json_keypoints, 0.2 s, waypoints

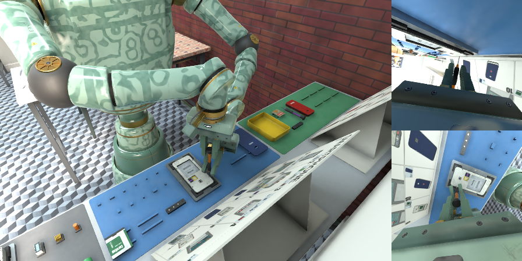R 484 32 123, 0 -1 -100, -85 -53 1, 17. L 486 31 53, 46 -76 -46, 86 51 1, 16. Base. Camera 793 -236 542, -62 45 -64, 59 80 -1
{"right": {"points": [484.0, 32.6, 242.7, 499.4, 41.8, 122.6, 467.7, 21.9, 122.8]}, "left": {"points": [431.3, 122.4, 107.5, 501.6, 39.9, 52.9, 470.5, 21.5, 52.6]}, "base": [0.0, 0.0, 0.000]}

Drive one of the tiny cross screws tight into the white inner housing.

{"right": {"points": [483.6, 33.0, 245.1, 491.5, 37.6, 125.1, 474.6, 27.0, 125.2]}, "left": {"points": [430.7, 122.7, 106.3, 501.2, 39.7, 52.5, 470.1, 21.4, 52.2]}, "base": [0.2, 0.0, 0.000]}
